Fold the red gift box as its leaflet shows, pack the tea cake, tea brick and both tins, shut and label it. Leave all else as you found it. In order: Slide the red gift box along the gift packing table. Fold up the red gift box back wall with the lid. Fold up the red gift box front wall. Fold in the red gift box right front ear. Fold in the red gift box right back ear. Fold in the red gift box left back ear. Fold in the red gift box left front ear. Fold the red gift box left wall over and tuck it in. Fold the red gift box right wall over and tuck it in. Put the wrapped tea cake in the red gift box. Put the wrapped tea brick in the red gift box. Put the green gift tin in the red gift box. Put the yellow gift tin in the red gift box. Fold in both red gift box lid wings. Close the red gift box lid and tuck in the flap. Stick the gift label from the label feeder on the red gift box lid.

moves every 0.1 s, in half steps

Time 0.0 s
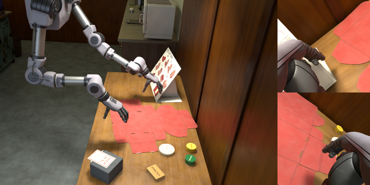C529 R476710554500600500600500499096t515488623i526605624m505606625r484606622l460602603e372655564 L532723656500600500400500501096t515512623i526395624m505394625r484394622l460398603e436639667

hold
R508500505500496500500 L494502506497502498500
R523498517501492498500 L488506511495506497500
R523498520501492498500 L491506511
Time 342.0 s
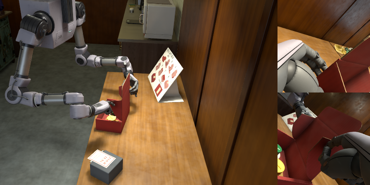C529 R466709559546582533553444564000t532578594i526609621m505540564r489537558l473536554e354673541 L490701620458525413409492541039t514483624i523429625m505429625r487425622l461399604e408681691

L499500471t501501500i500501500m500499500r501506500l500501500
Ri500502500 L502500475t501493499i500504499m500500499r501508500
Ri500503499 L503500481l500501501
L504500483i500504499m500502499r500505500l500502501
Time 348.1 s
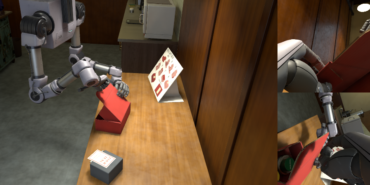C529 R460685577549585520485486598000t532578594i526610622m505540564r489537558l473536554e373681561 L475709614484534407434567535003t515464623i521446625m505445624r489446620l468433609e397681691

R468532506503508499500 Ll500502500
R465534511503512499500
R465534513503514499500
R467540515504516500500 Li499517492l500502500
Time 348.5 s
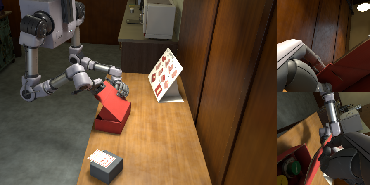C529 R453692579550585518493484598000t532578594i526609622m505540564r489537558l473536554e360681565 L475709614484534407434566536003t514464623i521447624m505445624r489445621l468435609e397682691

R470542514506520502500i500501499 Lt503477490i499514494m500508496
R471548515509524501500 Lt503483494i499510496m500506497r500502499
R475550517510526499500 Lt504479492i499510496m500507497l500502500
R479550518510526495500 Lt506474489i499510495m500508496r500504498
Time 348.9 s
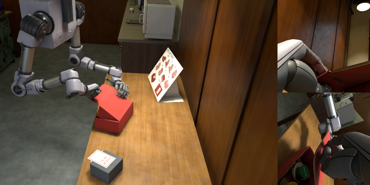C529 R447701582553584515509476597000t532578594i527613620m505540564r489537558l473536554e346678573 L475709614484534407435567536004t511467624i521450623m505445624r488442622l469437609e397682691

R485546516511528490500i500498501 Lt508470487i499510495m500509495r500506498l500502500
R489546517511530483500i500498501 Li499508496l500502500
R494546517511528479500i500498501 Lt510469486i500506497
R498542518511526476500t501499502i500497502 Lt511468486r500508497l500504499
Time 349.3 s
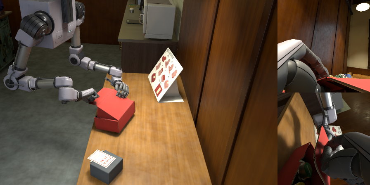C529 R445710585564576511525466591000t532579593i527612620m505540564r489537558l473536554e334672581 L475709614484534407435567536004t509468624i520453622m505446624r488441622l468436610e397682691

R504536517508526472500t501498502i500497502 Lt512468486i500505498l500504499
R507532514508526469500i500497502 Ll499503499
R510532514505524470500t501498502 Lt512468486l499502500
R518526509501524472500t500499501 Ll499501500
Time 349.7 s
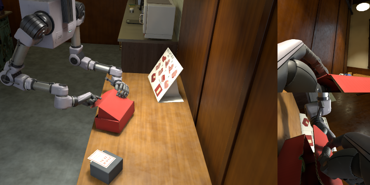C529 R446715588579561503532454583000t533578595i526610622m505540564r489537558l473536554e328669585 L475709614484535407435567536004t511467624i521451623m505446624r488442622l469438609e398682691

R525520506502526475500 Lt512469486l498501500
R528514504499524483500t500501499i500497500 Li499508496l500502500
R526508500499518490500t500501499
R519504500499510494500i500500499 Li499510495
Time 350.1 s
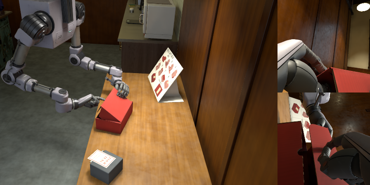C529 R450717588586550491538448576000t533578595i526609621m505540564r489537558l473536554e330669588 L475709615484534407435567536003t514466623i521449624m505446623r488445621l469440609e398682691

Lt509471487l500502500
R506502499497502501500i500498501 L497500498502500501500
hold
hold
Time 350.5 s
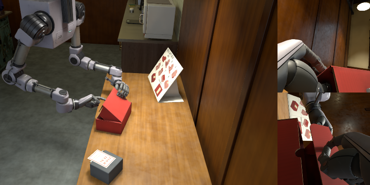C529 R451717588587549490538448576000t533578594i526610621m505540564r489537558l473536554e330669588 L475709614484535408435567536003t514466623i521448624m505447623r489446620l470441609e397682691

Ri500498501 Li499512495l500501500
hold
R506504502499504502500
R507508504499506502500
R504516505 L493506500501502491500l500501500
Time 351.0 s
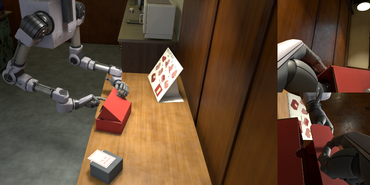C529 R451718588586549488540448575000t533578594i526610621m505540564r489537558l473536554e330669590 L475709614484535408435567536003t515466623i521448624m505447623r489446620l470442609e397682691

R499522502 L488512500502504482500
R497526501 L486516500503506481500
R497526501 L487518501504506479500
R497526501 L487518501504504479500l500501500
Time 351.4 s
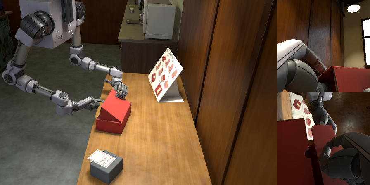C529 R450723589586549488540448575000t533578594i526611621m505540564r489537558l473536554e331669588 L473712615486538408446575539003t515466623i521448624m505447623r489447620l470443609e399682691

R497526501 L487518501504504479500
R497526501 L489518502504504479500
R497524501 L490518501503504481500
R500516500 L493514500503502488500l500501500
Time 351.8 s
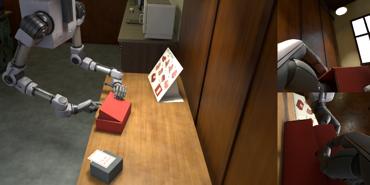C529 R448728589586549488540448575000t533578594i526610621m505540564r489537558l473536554e331670586 L471715615490541409459581541004t515466624i521448624m505447623r489447620l470444609e400682691

L497506501
Ri500497501
hold
R504498498 L500502500504502500500t505477491i499509496m500506497r500501500l500501500
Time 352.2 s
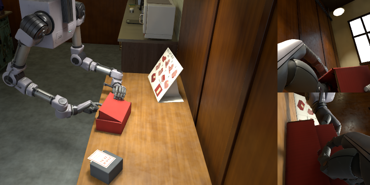C529 R448729589586549488540448576000t533578594i526610621m505540564r489537558l473536554e332670586 L471716615491541409461582542004t515466624i521448624m505446623r489447620l470445609e400682691

R501498491500496500500 L500500500509508501500t502492498i500503499m500502499r500501500
R497496486501490503500 L499500497516512501500t500501500i500499500m500499500r500499500l500499500
R499496487501492503500 L498500499521514501500
R500498493500496500500 L498500499521516501500m500499500r500499500l500498500
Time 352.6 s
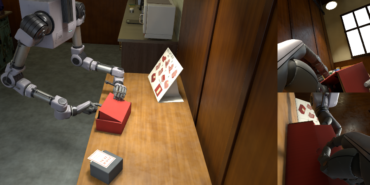C529 R447729587586550493537449578000t533578594i526609622m505540564r489537558l473536554e331671582 L471716615483551416465577553009t515469624i521445625m505444624r489446620l470444609e401682691

Ri500499501 L497500501521516501500t500500499i500499500m500499500r500498500l500498500
R498500499 L497502501521516501500t500501499i500498499m500498499r500497500l499496500
Ri500501500 L497502501521516501500t500503499i501492499m500493500r499491501l498491500
L497500501519516500500t500506500i501487500m500488501r499489501l498491500
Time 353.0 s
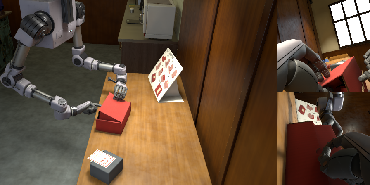C529 R447729587586550493536449578000t533578594i526608622m505540564r489537558l473536554e331671581 L470716616475561425470569566017t515473624i522441624m505440623r488442620l469440609e403682688

L498498499519516500500t500510500i502483500m500484501r499489501l497488500
Ri500501499 L500498500520516499500t501512500i502481500m500485501r499488501l498489500
L503496502518516497500t501514500i501488501m500489501r499487501l497488500
L504498505517516499500t501515500i501492501m500492501r499487500l498489500
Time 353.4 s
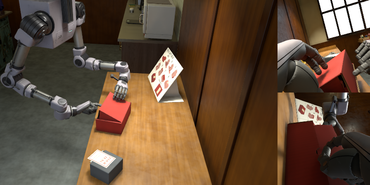C529 R447729587586550493536449578000t533578594i526610621m505540564r489537558l473536554e331671581 L470716617466572439480558579054t515489624i524419625m505421625r487424622l466423609e407682684

L504498505517516499500t500512499i501494500m500492500r499487500l498488500
L504498505517514499500t500508500i501492500m500490500r499488500l498489500
L504496505518514497500t500506500i501490500m500489500r499488500l498490498
L504496505518514497500t500502501
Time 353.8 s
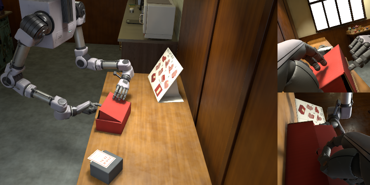C529 R447729587586550493536449578000t533578594i526610621m505540564r489537558l473536554e331671581 L470716618462579453490547588076t515500624i525409625m505409626r485409622l463409608e411682680

L502500504510510499500
L501502506r500499500
R496500502 L497506508501500498500
R489498502 L497506508500500496500
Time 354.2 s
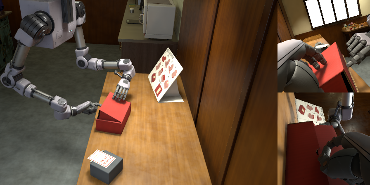C529 R447729588586550493536449578000t533578594i526610621m505540564r489537558l473536554e331671581 L470717620461581456493545589078t515500625i525407625m505407626r485406622l462407607e412681678

R471496505 L496510507498500492500
R454496506501502503500 L494514506498500489500
R445496489502506515500 L493518507498500485500
R445496467502512527500 L493520507497500482500i500502500
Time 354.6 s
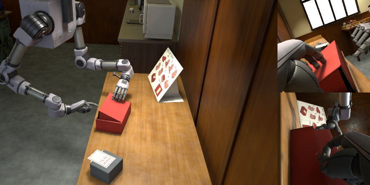C529 R437728586582557491542451576000t533578594i526610621m505540564r489537558l473536554e324666581 L470720621469584455497547588080t515500625i525404625m505404625r485406622l462407607e410682680

R450490449504518531500 L491524506496500483500m500502500
R454486442505522529500 L492526509499500487500i500504501m500503500
R465486447505520522500 L493524507501500491500i500504501m500504500
R478488457504516517500 L494522506i500504501
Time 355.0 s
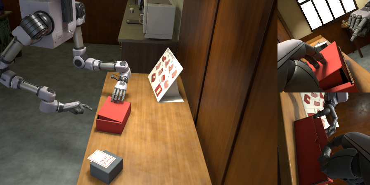C529 R428726575568571483560458568000t533578594i526610621m505540564r489537558l473536554e314658579 L469724622476585454501548588079t515500625i525406625m505405625r485406622l462407607e407682682

R492492476502510508500 L496520502i500504501m500504500
L499518502500500500500i500503500m500505500
R500500500 L499516502i500501500
L499516502i500498500
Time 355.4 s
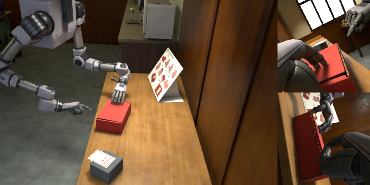C529 R427725573566573482563459566000t533578594i526610621m505540564r489537558l473536554e313657579 L468727622476585453501549587077t515500625i524410626m505405625r485406622l462407607e407682682

L499514502m500505500
L499510502
Lm500504500r500501500
Li500500499r500502500
L498498499
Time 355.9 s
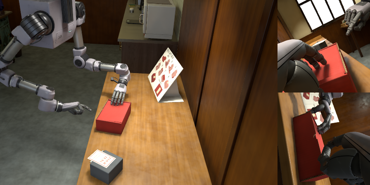C529 R427725573566573481563459566000t533578594i526610621m505540564r489537558l473536554e313657579 L468729622476585453502549587078t515500625i525407626m505406625r485405622l462407607e407682682

L498488499
L500466500
L500446500m500499500
L500430500m500497500
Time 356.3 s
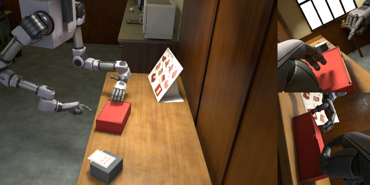C529 R427725573566573481563459566000t533578594i526610621m505540564r489537558l473536554e313657579 L468722623476585454501548588076t515500625i525407625m505410625r485407622l462407607e405682682

L498426499
L500452500m500498500
L500482500
Lm500499500
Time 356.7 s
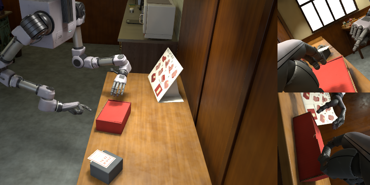C529 R427725573566573481563459566000t533578594i526610621m505540564r489537558l473536554e313657579 L468712623476585454501548588077t515500625i525407625m505407625r485407622l462407607e404682682

hold
hold
Rt499493508i500500501m500499504
Rt497473523i500498502m500500522r500500502l500500501
Rt490439532i500496503m500526553r500501504l500500502
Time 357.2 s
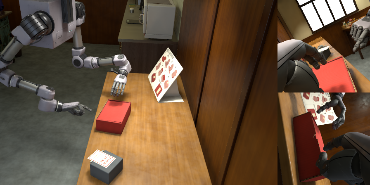C529 R427725573566573481563459566000t531563610i526609622m505538578r489537559l473536555e313657579 L468712623476585454501548588078t515500625i525407625m505407625r485407622l462407607e405682682

Rt486424522m500559555r500502506l500501504
Rt486438506m500558535r500502506l500501504
Rt490463496i500498501m500540509r500502504l500501503
Rm500519500
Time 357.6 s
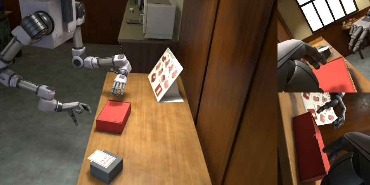C529 R427725573566573481563459566096t516491624i526606624m505599626r489540566l473537559e313657579 L468712623476585454501548588078t515500625i525407625m505407625r485407622l462407607e405682682

Rt498494498
hold
R498502499t500505501i500499500m500498499 L503498499
R492502490503502507500t500509501i500495501m500494499 L511486498502498501500
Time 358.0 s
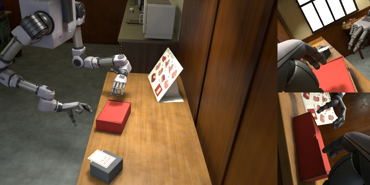C529 R427726572565573482564459565096t515491624i526604625m505604625r489540566l473538559e313657579 L468712623476585454501548588078t515500625i525407625m505407625r485407622l462407607e405682682

R486504477506504513500t500512501i499492501m500491500 L523472493502496501500
R482506453509508520500t500511500i499491500m500490500 L543450489502492501500
R481506433512512526500t500511500i499490500m500489500 L558430487503490502500
R492502419512518529500t500511500i499490500m500489500 L565422484505488503500
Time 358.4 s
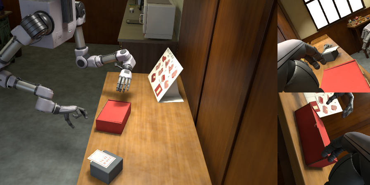C529 R422727562552584484574466558072t515505624i525592625m505591625r489540566l473538559e311656572 L478700620477586454495546589078t515500625i525407625m505407625r485407622l462407607e411682681

R506498413511522528500t500511500i499490500m500489500 L564420486505488503500
R516494408509528523500t500511500i499490500m500489500 L564418489503486502500
R523490408507532519500t500511500i499489500m500489500 L561420489503486502500
R528486411506536516500t500510500i499489500m500489500 L559420490503486502500
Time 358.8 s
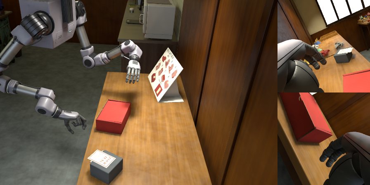C529 R425726542534592482589475539045t515519624i523579625m505577625r489540566l473538559e315657559 L491683618480587455485543589078t515500625i525407625m505407625r485407622l462407607e424679677

R533484412504538512500t500503500i499489500m500495500 L560416491503486502500
R533480414503538507500t500502500i500495500m500495500 L560416491503486502500
R531478418501538506500t500499500i500499500m500499500 L558418492503486502500
R529478421501538503500t500508499i500497499m500496499r500500499 L542436494502488501500
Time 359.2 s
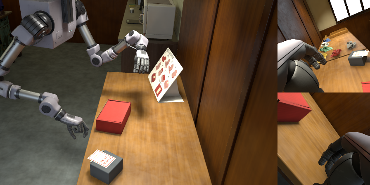C529 R432722525523595477597480513035t515521624i523572625m505572625r489540566l473538559e321659550 L504665616483588455476540588078t515500625i525407625m505407625r485407622l462407607e438674673

R527476425499538497500t499500500i500498500m500499500r500499500 L528458497502492501500
R521476430499538494500t500501500i500499500r500499500 L513482499
R520476432500538493500t501512497i499494499m500494499r500500498l500500499
R517476437498538492500t500500501i500500501m500499500r500501500l500500501
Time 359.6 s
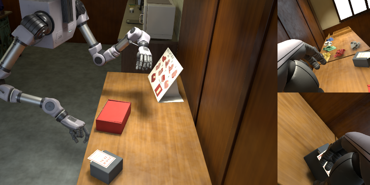C529 R436717511520594473597477490028t515526624i522569625m505569625r489540566l473538559e325660542 L507662616484588455473540588078t515500625i525407625m505407625r485407622l462407607e442671671

R514476438498538489500t500498501i500501501
R508478439497536486500i500503500m500503501r500500501l500500501
R503480440497534486500
R499484442496534483500
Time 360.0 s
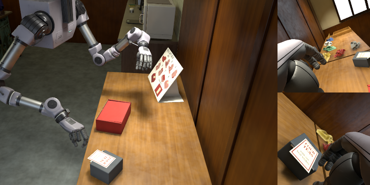C529 R438712496520592466587467463031t515524625i523570625m505570625r489540566l473538560e328659536 L506662616484588455473540588078t515500625i525407625m505407625r485407622l462407607e442671671

R493486444497534482500
R486490444496534481500
R479494444495532482500
R472498444494532480500
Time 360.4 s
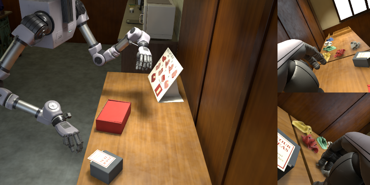C529 R435710484523588458570455445031t515524625i523570625m505570625r489540566l473538560e329656531 L506662616484588455473540588078t515500625i525407625m505407625r485407622l462407607e442671671

R466500442492532479500
R457504441490530479500
R448506441488528478500
R436508437486526477500
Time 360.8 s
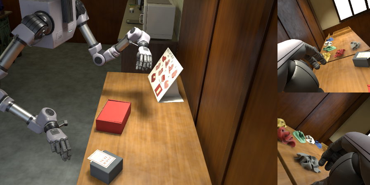C529 R426710473526581447552442437031t515524625i523570625m505570625r489540566l473538560e328653528 L506662616484588455473540588078t515500625i525407625m505407625r485407622l462407607e442671671

R425508435485524476500
R418506438482520476500
R417504444482518479500
R433504460486512484500
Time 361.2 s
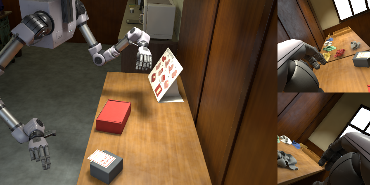C529 R410711459530569434531428438031t515524625i523570625m505570625r489540566l473538560e326648525 L506662616484588455473540588078t515500625i525407625m505407625r485407622l462407607e442671671

R454502475489506491500
R479500489493504496500
hold
hold
